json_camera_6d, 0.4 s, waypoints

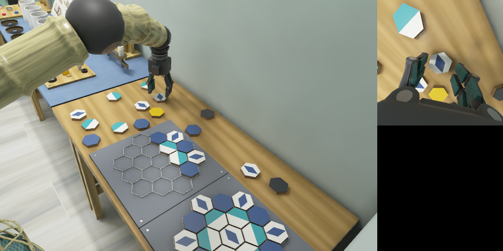R -121 -152 1169, -6 76 64, 96 23 -18, 64. Base. Camera 1488, 6 -77 -64
{"arm": {"position": [-0.121, -0.152, 1.169], "rotation": [0.287, -0.603, 0.744, 0.956, 0.227, -0.184], "gripper": 0.064}, "base": [0.000, 0.000, 0.000]}

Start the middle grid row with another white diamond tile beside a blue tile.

{"arm": {"position": [-0.121, -0.138, 1.181], "rotation": [0.289, -0.603, 0.744, 0.956, 0.227, -0.187], "gripper": 0.064}, "base": [0.000, 0.000, 0.000]}
